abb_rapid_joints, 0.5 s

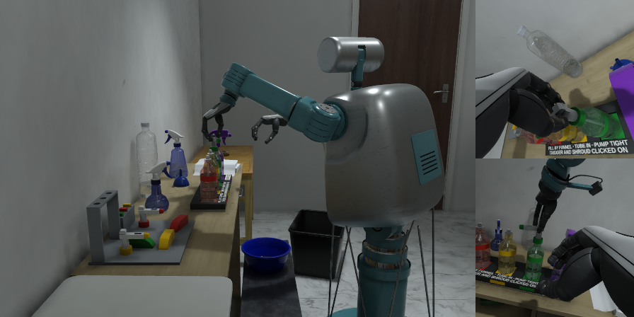R joints 66 26 -46 118 54 -60 47, 515 42 950, -4 64 -77, 82 47 34, 32, tips 15 24 124, 21 70 125, 4 71 125. L joints 132 18 -116 76 89 -104 112, 611 213 966, -13 6 -99, -40 -92 0, 12, tips 15 -34 124, 24 -60 126, 7 -60 125. Torso joints 169. Base. Camera -570 1292 1225, 68 -70 -21, -72 -70 -2
T_ROB_R: MoveAbsJ [66.4,25.7,-45.6,118.2,54.3,-60.3,46.6], vmax, fine, tool0;
T_ROB_R: g_MoveTo 31.8;
T_ROB_R: Set_thumb [15.1,23.5,124.2];
T_ROB_R: Set_index [21.4,69.8,125.4];
T_ROB_R: Set_middle [4.0,70.7,125.5];
T_ROB_L: MoveAbsJ [132.2,17.7,-116.0,75.6,88.9,-104.1,111.9], vmax, fine, tool0;
T_ROB_L: g_MoveTo 11.8;
T_ROB_L: Set_thumb [15.5,-33.6,124.1];
T_ROB_L: Set_index [24.0,-60.3,126.0];
T_ROB_L: Set_middle [6.5,-60.5,125.1];
Set_torso [169.3];
Set_base [0.0,0.0,0.0];

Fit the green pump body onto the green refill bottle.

T_ROB_R: Set_thumb [15.0,23.4,124.2];
T_ROB_R: Set_index [21.4,70.0,125.4];
T_ROB_R: Set_middle [4.0,70.7,125.4];
T_ROB_L: MoveAbsJ [135.1,27.7,-114.6,92.2,79.4,-90.8,93.4], vmax, fine, tool0;
T_ROB_L: g_MoveTo 0.0;
T_ROB_L: Set_thumb [17.3,-51.6,118.1];
T_ROB_L: Set_index [22.0,-50.0,122.8];
T_ROB_L: Set_middle [6.1,-53.0,122.3];
Set_base [0.0,0.1,0.0];
